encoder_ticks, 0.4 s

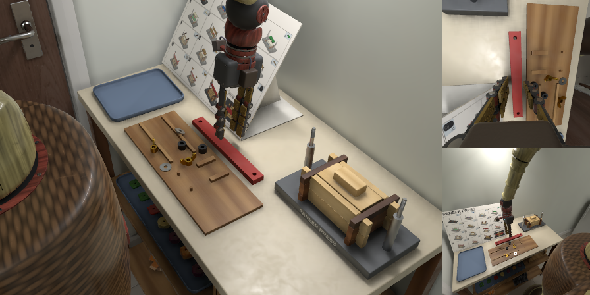R joints -26 35 43 77 4 32 104, 506 243 65, -14 -3 -99, -98 -16 14, 36. Torso joints 404. Camera 140 -510 732, 32 69 -66, 91 -42 0
1752,2449,2537,2928,2090,2411,3227,36,404

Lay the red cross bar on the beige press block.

1752,2470,2542,2917,2095,2394,3222,36,404
